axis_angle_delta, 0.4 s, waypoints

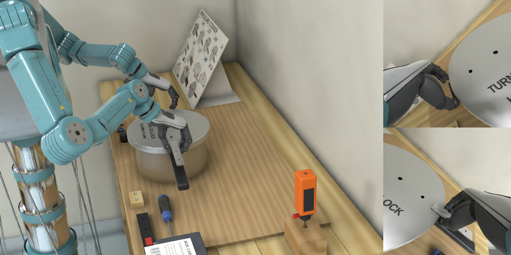R 395 -231 147, -1 3 -100, 99 -15 -1, 15, tips 16 32 125, 20 62 126, 4 62 125. L 434 38 147, -1 3 -100, -100 6 1, 55, tips 15 -13 124, 21 -83 126, 4 -83 125. Base. Camera 14 -1675 994, 26 85 -46, 94 -32 -7

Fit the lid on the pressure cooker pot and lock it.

right position: -0.1 -0.2 1.0; rotation: -0.76 0.13 0.64 1.0; gripper: 2.1; thumb: -0.1 -0.3 0.0; index: -0.2 0.4 0.0; middle: 0.0 0.4 0.0
left position: 0.0 0.2 1.1; rotation: 0.02 -0.29 -0.96 0.3; gripper: 6.0; thumb: 0.0 0.4 0.0; index: 0.0 -0.2 -0.1; middle: 0.0 -0.1 0.0
base: 0.0 0.0 0.0
